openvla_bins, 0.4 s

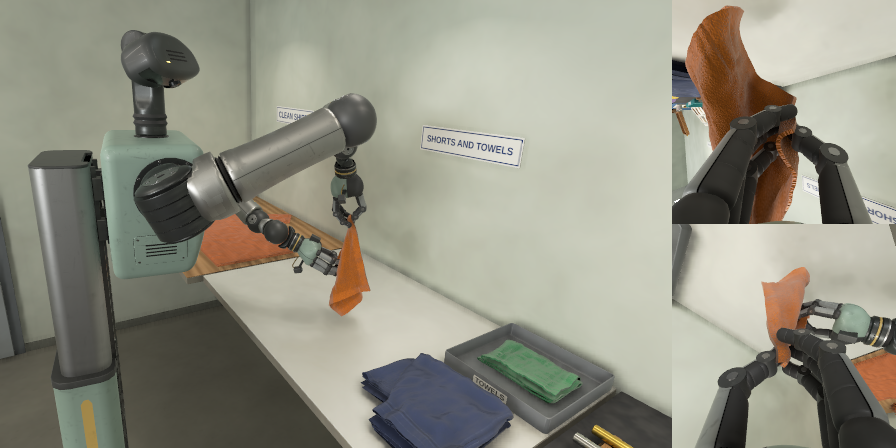R 41 -15 1268, 10 83 55, -99 3 13, 0, tips 0 -6 143, 23 1 144, 0 12 147, -23 4 145. L 17 136 1382, 88 47 7, 16 -42 89, 1, tips 0 8 146, 23 5 144, 0 -10 148, -23 3 145. Base. Camera 722, 5 -95 -30

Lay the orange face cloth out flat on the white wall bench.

130 128 128 128 122 120 0 128 128 128 128 128 128 128 128 128 128 128 128 124 122 133 139 130 136 0 128 128 128 128 128 128 128 128 128 128 128 128 128 128 128
